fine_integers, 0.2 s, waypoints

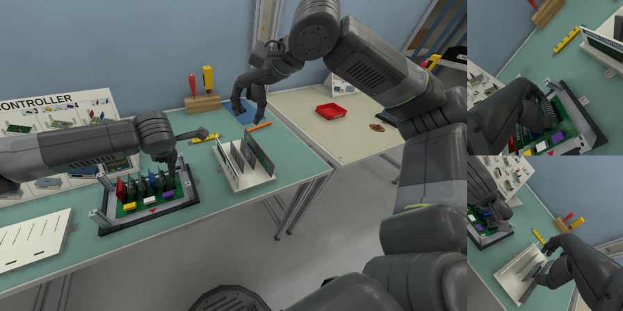R 442 -220 270, 0 0 -100, 94 34 0, 46, tips 15 16 124, 24 77 125, 6 78 125, -10 40 66, -21 40 60. L 503 5 84, -9 10 -99, -100 3 9, 21, tips 15 -22 124, 14 -71 125, 7 -45 63, -10 -43 56, -22 -41 51. Base. Camera 99 -34 503, 65 -29 -70, -38 -92 2
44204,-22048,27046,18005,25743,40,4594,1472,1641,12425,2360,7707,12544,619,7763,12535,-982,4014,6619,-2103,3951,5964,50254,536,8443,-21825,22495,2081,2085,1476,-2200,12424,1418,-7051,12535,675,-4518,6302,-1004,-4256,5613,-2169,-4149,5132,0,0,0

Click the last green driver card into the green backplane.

44199,-22073,27044,18006,25747,46,4568,1466,1667,12422,2363,7698,12542,614,7785,12527,-985,4013,6568,-2080,3952,5979,50232,649,8429,-21831,22493,2081,563,1571,-5005,11527,1968,-4097,11557,677,-4443,6268,-1050,-4209,5651,-2101,-4062,5214,5,10,-1
